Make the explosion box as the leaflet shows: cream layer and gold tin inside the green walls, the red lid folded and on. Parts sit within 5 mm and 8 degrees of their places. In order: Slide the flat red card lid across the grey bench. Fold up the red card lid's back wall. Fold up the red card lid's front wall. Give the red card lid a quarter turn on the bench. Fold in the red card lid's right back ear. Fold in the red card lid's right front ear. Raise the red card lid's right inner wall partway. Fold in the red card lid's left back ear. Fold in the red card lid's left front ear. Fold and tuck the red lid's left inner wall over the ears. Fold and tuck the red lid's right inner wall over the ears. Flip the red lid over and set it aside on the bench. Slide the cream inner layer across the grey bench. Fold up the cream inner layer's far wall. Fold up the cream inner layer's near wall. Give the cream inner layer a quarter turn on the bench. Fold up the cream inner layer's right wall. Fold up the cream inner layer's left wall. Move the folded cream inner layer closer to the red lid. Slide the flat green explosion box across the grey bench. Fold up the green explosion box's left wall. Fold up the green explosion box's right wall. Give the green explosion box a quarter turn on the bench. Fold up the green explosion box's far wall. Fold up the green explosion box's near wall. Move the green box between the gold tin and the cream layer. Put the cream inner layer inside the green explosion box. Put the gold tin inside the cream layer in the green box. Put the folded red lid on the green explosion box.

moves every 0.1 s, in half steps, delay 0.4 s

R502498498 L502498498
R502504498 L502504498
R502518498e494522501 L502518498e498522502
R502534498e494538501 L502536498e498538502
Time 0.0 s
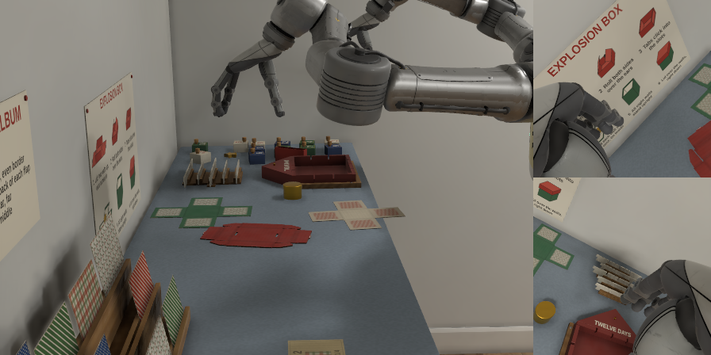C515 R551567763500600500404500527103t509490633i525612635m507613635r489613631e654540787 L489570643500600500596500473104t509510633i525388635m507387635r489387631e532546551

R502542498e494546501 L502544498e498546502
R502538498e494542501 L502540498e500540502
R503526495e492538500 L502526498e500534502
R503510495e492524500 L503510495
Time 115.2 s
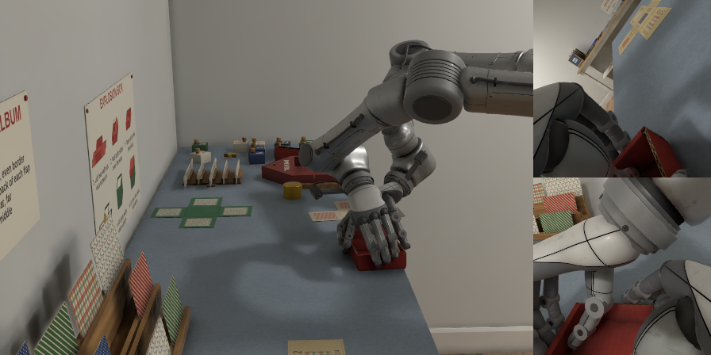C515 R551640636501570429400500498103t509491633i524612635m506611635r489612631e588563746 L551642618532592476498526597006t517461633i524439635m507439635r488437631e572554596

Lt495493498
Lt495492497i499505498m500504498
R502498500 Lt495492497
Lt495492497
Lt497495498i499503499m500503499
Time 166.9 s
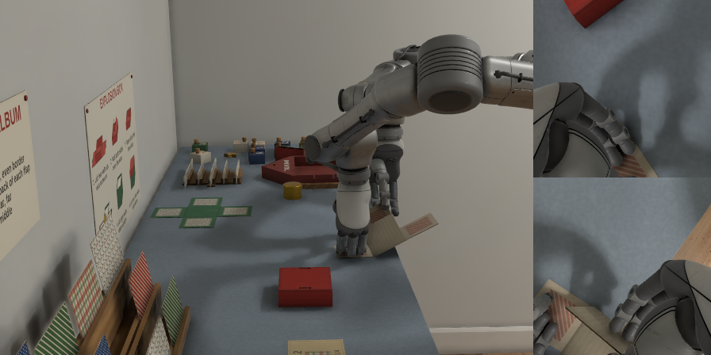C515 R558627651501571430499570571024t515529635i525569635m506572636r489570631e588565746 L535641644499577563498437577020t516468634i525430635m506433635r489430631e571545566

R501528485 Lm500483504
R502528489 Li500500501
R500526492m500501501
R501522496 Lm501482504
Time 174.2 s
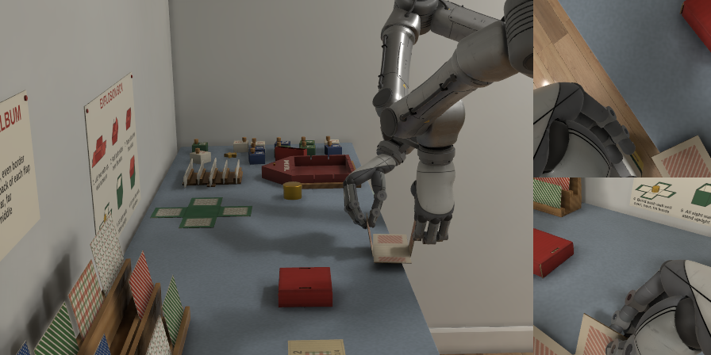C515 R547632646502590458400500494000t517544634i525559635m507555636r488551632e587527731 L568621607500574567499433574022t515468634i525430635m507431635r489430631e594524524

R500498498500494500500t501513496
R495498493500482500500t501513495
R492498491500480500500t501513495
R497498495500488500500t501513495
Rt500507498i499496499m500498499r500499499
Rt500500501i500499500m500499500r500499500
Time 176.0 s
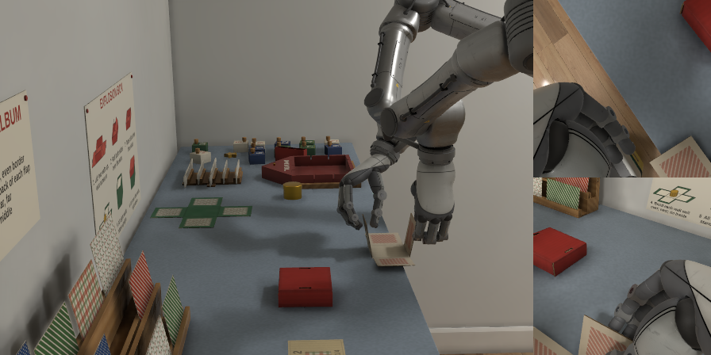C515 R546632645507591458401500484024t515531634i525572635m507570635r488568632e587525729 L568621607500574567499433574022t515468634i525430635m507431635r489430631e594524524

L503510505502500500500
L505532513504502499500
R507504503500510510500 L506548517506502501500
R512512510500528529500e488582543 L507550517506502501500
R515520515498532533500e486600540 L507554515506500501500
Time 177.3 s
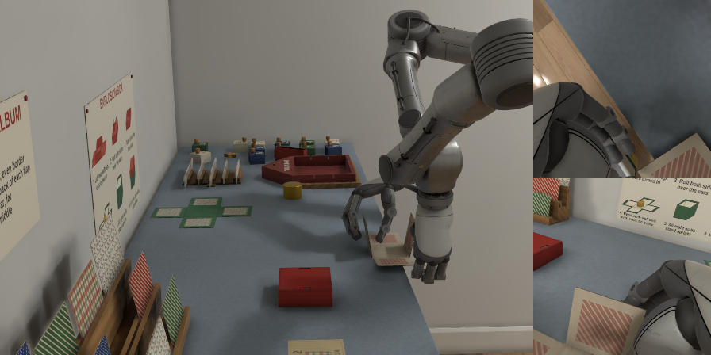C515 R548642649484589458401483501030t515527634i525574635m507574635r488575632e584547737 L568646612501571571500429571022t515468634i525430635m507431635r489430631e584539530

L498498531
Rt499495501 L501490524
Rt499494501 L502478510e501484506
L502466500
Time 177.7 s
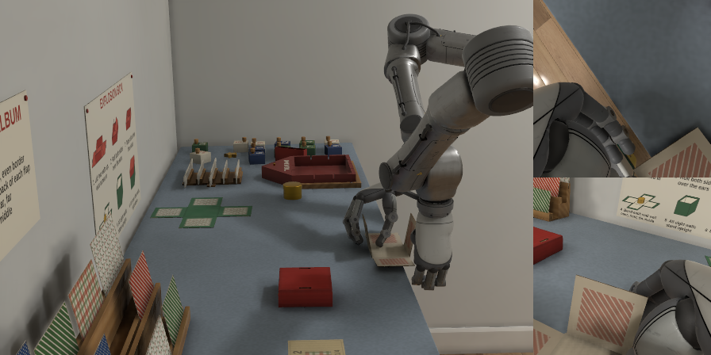C515 R549643649485589458401483501027t515530633i525574635m507574635r488575632e584547737 L569646616501571571500429571022t515468634i525430635m507431635r489430631e581539534

Rt499494502 L500460500
Rt499494502 L498458509
R500510502t499493502 L491456518
Rt499492501 L486456523
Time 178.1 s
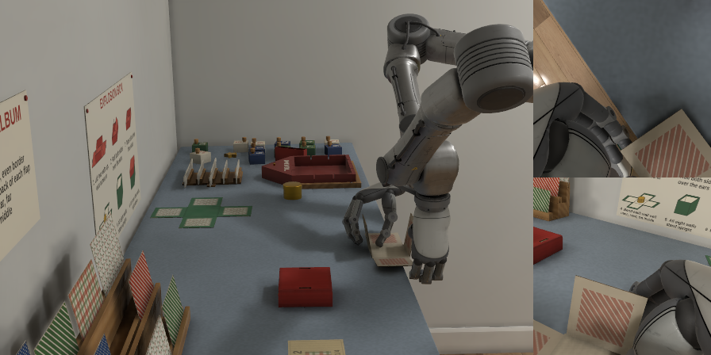C515 R549643649485589458401484501028t515529633i525574635m507574635r488575632e584547737 L569644618501571571500429571022t515468634i525430635m507431635r489430631e581537536

L484460530
Rt499491501 L480466535i500501500
L475472538
L471478538
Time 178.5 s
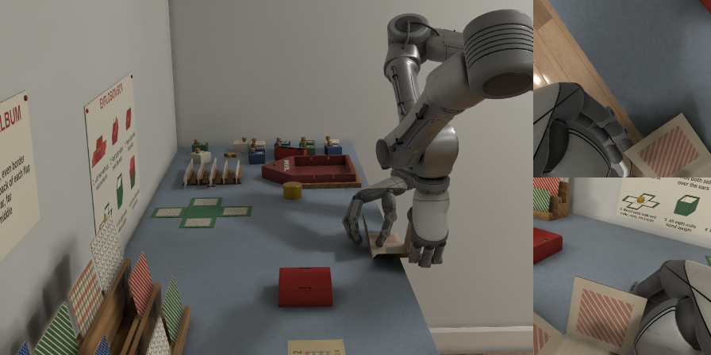C515 R549642649485589458401484501028t515530634i525574635m507574635r488575632e584547737 L568635620501571571500429571022t515468634i525430635m507431635r489430631e583532536

Rt498491502 L471486538e486500533
L478494541
Rt498490502 L486502544
L494510542
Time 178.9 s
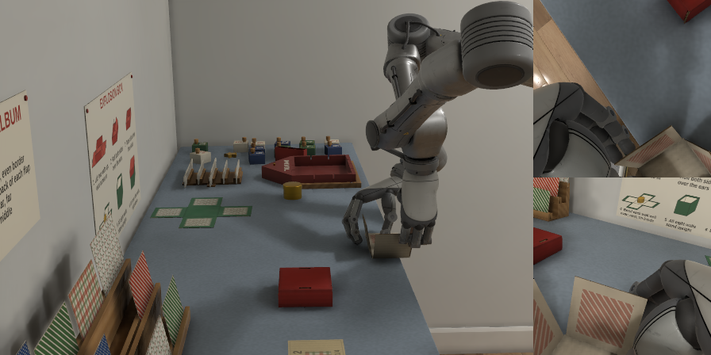C515 R549642649485589458401484501029t515529634i525574635m507574635r488575632e584547737 L563628627501571570500430571021t515468634i525431635m507431635r489430631e581531541

L497518537
Rt498489501 L498522531
L500524522
L501524514
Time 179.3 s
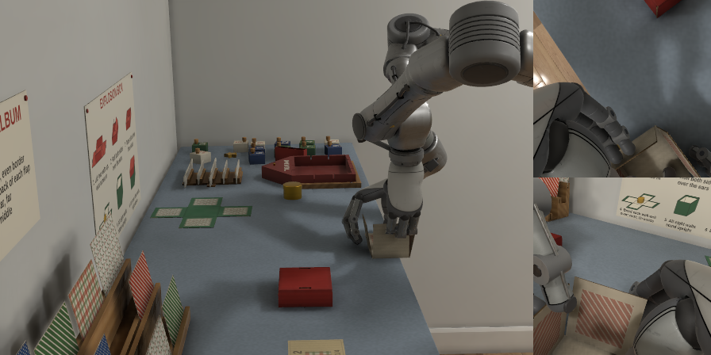C515 R549642649485589458401484501029t515529634i525574635m507574635r488575632e584547737 L559628637501571570500430571021t515468634i525431635m507431635r489430631e578532550

Rt498489501 L502522508
L501518506
Rt498488501 L501514504
L500508502
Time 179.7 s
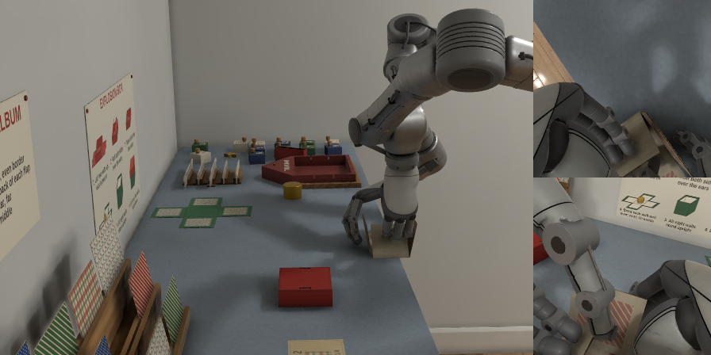C515 R549642649485589458401484501029t515528634i525574635m507574635r488575632e584547737 L558633642501571571500429571021t515468634i525431635m507431635r489430631e575535555

Li500499501
L502494498i500498501
L501482496m499500500
Rt498488502 L500472488i500498500
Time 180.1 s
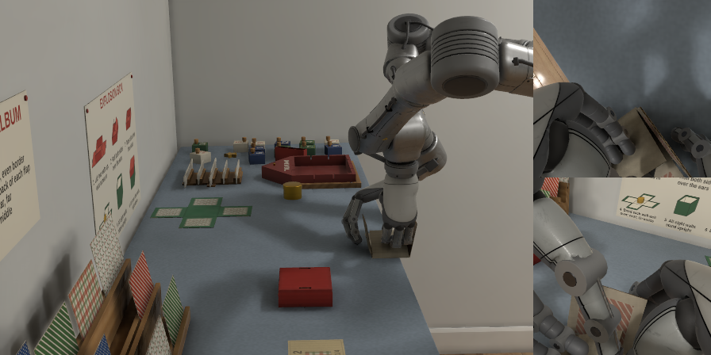C515 R549642649485589458401483501030t515528634i525574635m507574635r488575632e584547737 L558636643501571571500429571021t515468634i525432635m507431635r489430631e574537556

L500466480
L502470469
Rt498487502 L502480461i500501500e515486462
L501490455e514492460
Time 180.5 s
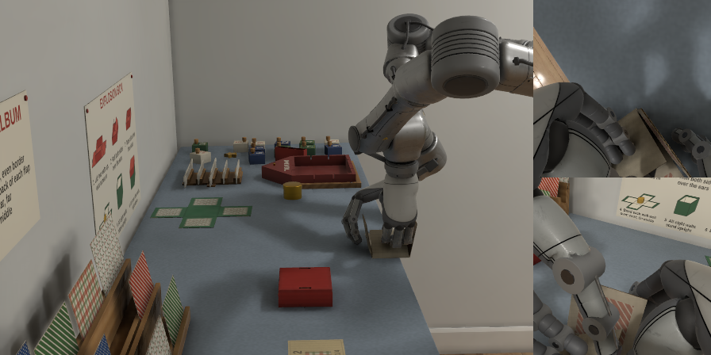C515 R548642649485589457401483501030t515528634i525574635m507574635r488575632e584547737 L558634642501571571500429571021t515468634i525431636m506431635r489430631e575535555

L499496455e513498463
L499500465
Rt498487501 L501502484
hold
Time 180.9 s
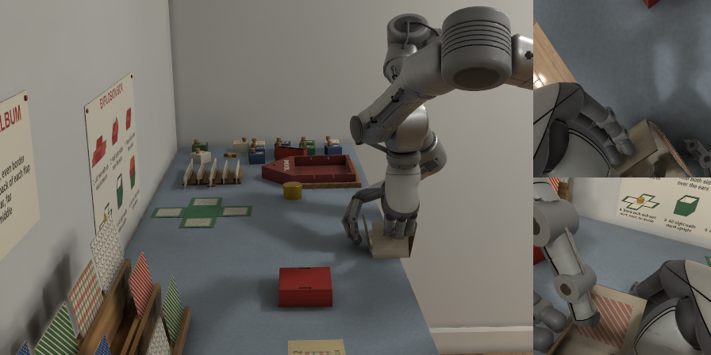C515 R548642649485589458401483501030t515528634i525574635m507574635r488575632e584547737 L558629636500571571500429571021t515468634i525431635m506431635r489430631e579532547

hold
Rt498486501
R502508502 L502492498498500500500
R496498501 L500474490490500500500
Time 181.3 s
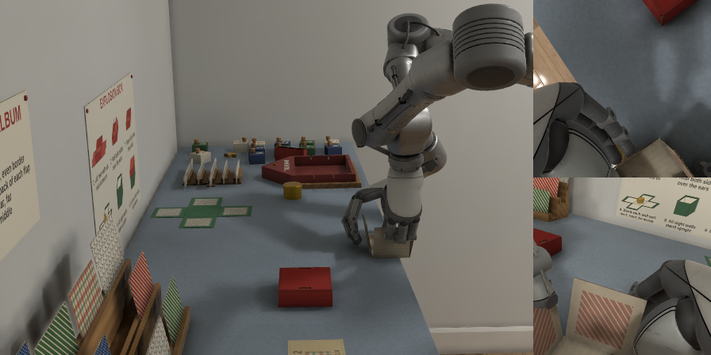C515 R548642649485589458401483501030t515528634i525574635m507574635r488575632e584547737 L558629630501571571500429571021t515468634i525431635m506431635r489430631e580532543

R492484502 L499462486484498501500t500503500i500497500m501497500r500497500
R498468502 L500472492488498500500t499505500i500495500m501495500r500495500
R504458511t500502500 L502484498490504502500i500495500
R506462540t502510499 L497476505482518510500m500497500
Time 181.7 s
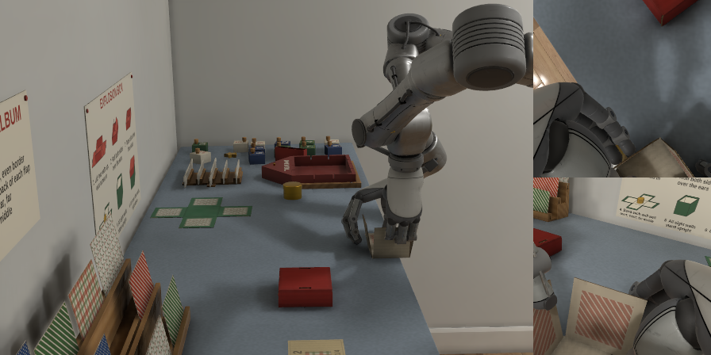C515 R548642649485589458401483501031t515526634i525574635m507574635r488575632e584547737 L558628629501572570500430572021t515468634i525431635m506431635r489430631e580530543

R502472571500504498500t502512499e546464554 L490466512473534520500
R504476591498522488500e549456549 L486474519469550529500
R507476584498540472500e538446525 L484488520470558533500
R519474553503552453500 L483496516472562532500
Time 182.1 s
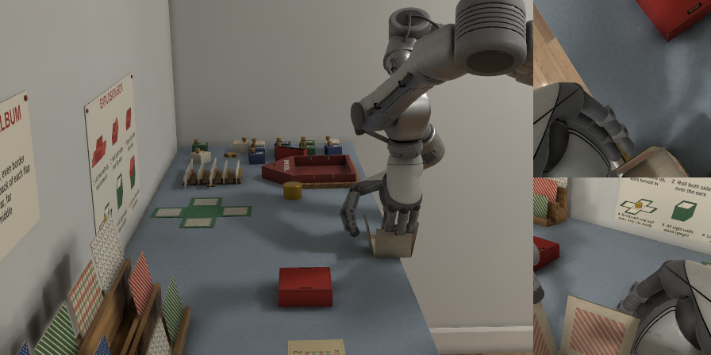C515 R547636650484589458401483501041t513516635i525574635m507574635r488575632e588541741 L558623627501578563502437578030t515473634i525427635m507426635r489426631e581524548

R529474523506558438500t500502500i500499500m499497500r501497500 L482498514474562532500
R536474507506562429500t501505500i500496500m499495500r501495500 L482500512474562532500e508474560
R540476506502566428500 L485502515474564532500
R543482512494572432500t500501500i500501500m500499500 L488504521473566530500
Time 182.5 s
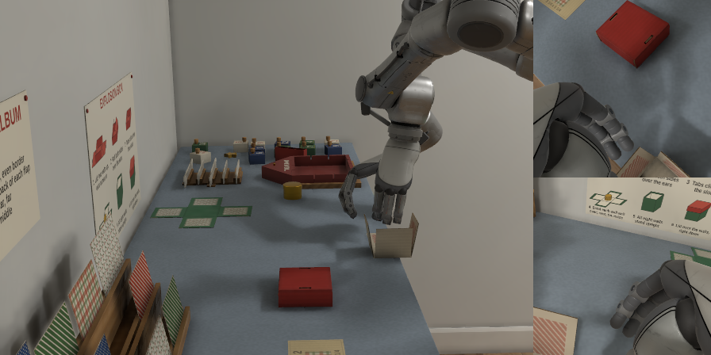C515 R549631668488591459402496520031t515527634i525574635m507574635r488575632e596530747 L554619630503590544542459581031t515473634i525426635m507426635r489425631e582516561

R548496515486576440500t500505499i499498500m500498500 L491508524475566526500
R550514516474580454500t500501500m500499500 L493514524475568519500
R551526518469580467500t500504499i499498500 L495516524476566515500e500500531
R546530515470570482500t500499500m500501500r500501500 L498516523479556508500e499502527
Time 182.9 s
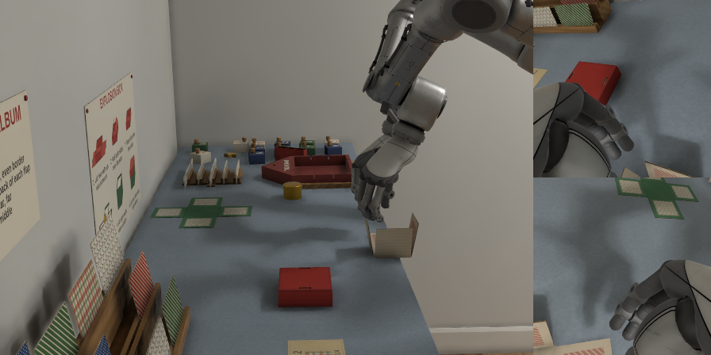C515 R558626671517589458436542564023t515531634i525571635m506570635r489570632e596522741 L550620633498597523585489552031t515473634i525426635m507426635r489425631e584511572

R536524509478554490500r499500500 L502512518484542503500
R521512502489530494500 L502506508492522502500
L502502498
R502500498m500499500
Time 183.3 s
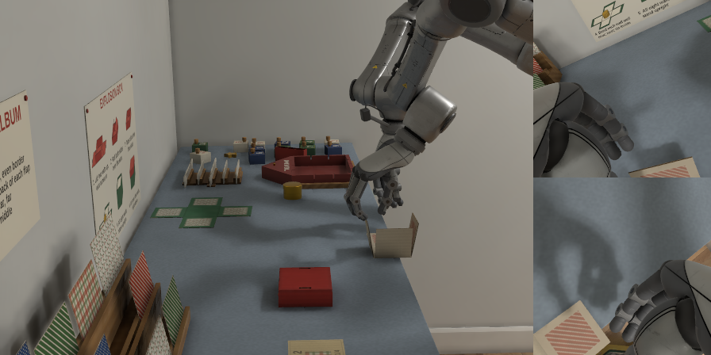C515 R567630674507575434489567574019t516533634i524570635m506569635r489570631e601529752 L548623638495600508599504510031t515473634i525426635m507426635r489425631e584510579

hold
hold
hold
L504498499
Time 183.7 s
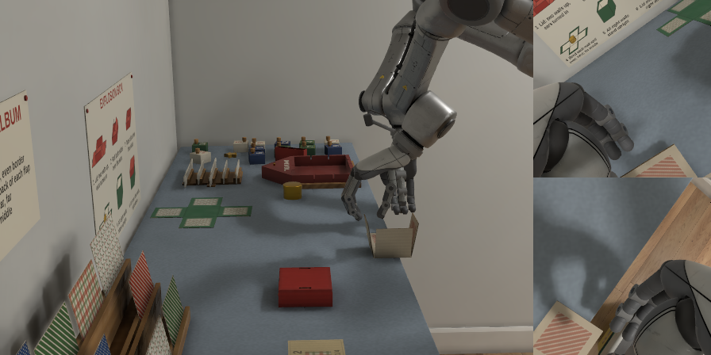C515 R569632674500571429501570571021t516532634i524570635m506570636r488570632e603531755 L548624639495600505600505500031t515473634i525426635m507426635r489425631e584511579

L504498497
L504498497
hold
hold
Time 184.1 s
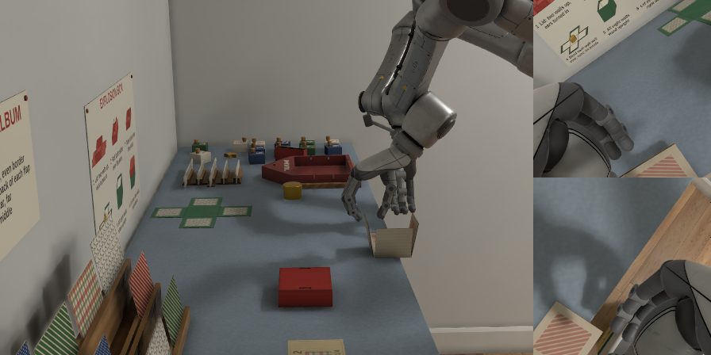C515 R570632675500571430500570571021t516532634i524570635m506569635r488570632e603531755 L548624639495600505600505500031t515473634i525426635m507426635r489425631e584511579

L502524500
R502504500 L502552500
R500530500 L504570499
R500558498e473530485 L505570497
R501566496e468534482 L505560495
R503556493e473530485 L505544495
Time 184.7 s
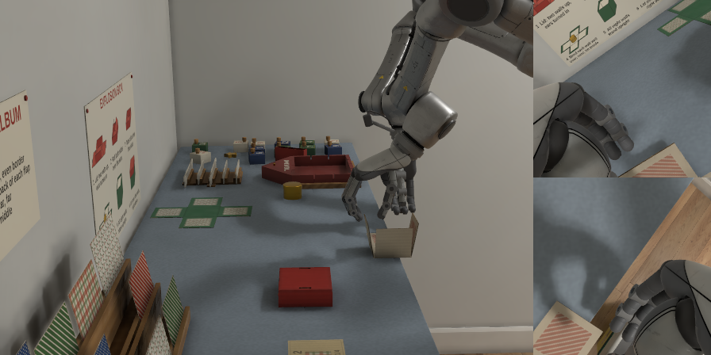C515 R570632675500571430500570571021t516532634i524570635m506569635r488570632e602531755 L548629639495600505600505500031t515473634i525426635m507426635r489425631e582514581

R504532491500500502500e478520484 L505526497
R504512489 L505518497502500502500
R502500481 L503506495509500504500
R501498473 L502506491517502505500
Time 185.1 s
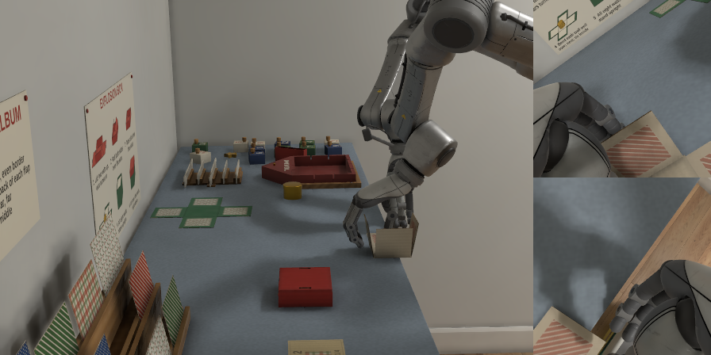C515 R569644674501571429500571571021t516532634i524570635m506569635r488570632e597537752 L549642639495600505600505500031t515473634i525426635m507426635r489425631e577524584

R498498468 L502506489524502507500
R498496470 L502506487529502511500
R500484482 L502506487533502512500t500502501
R501470496 L502508489533504512500e488550429
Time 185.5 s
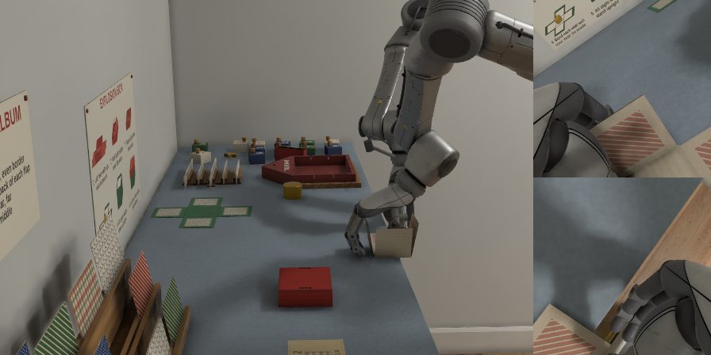C515 R570646671500571429500571571021t516532634i524570635m506569635r488570632e594538748 L549643638493599511600507500030t515472634i525426635m507426635r489425631e576527581

R502462500 L502508489529504511500e490550441
R501460496 L502508491522504510500
R495458487i501499500 L501508494514502507500
R490458480
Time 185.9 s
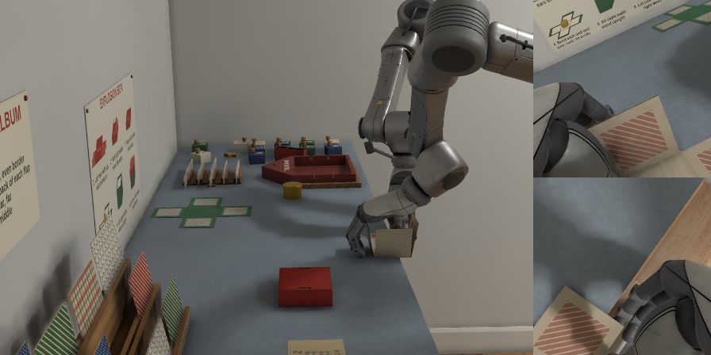C515 R569643667500571430500570571021t516532634i524570635m506569635r488570632e593536746 L549643638488594532599513500031t515472634i525426635m507426635r489425631e574533567

R486456472 Lt499503501
R485462466
R478468464e486486472 Lt499503501
R472474461e483490469 Lt499504501
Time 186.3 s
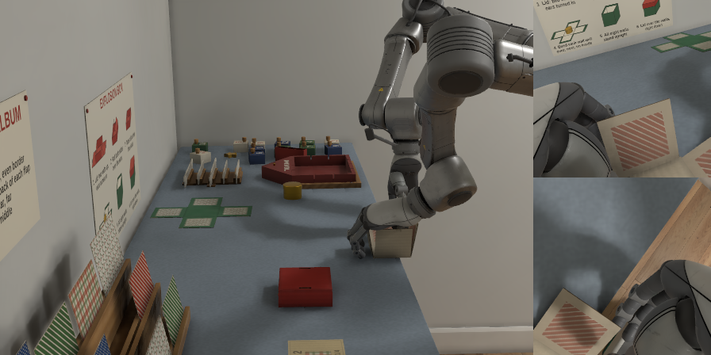C515 R569636666500571430500570571021t516532634i525570635m506569635r488570632e595532747 L550643637485589542599516500030t515472634i525426635m507426635r489425631e574538560

R470484461e479498467
R472490461e477504468
R481498457e474508464
R491504455e474510462 Lt499504501
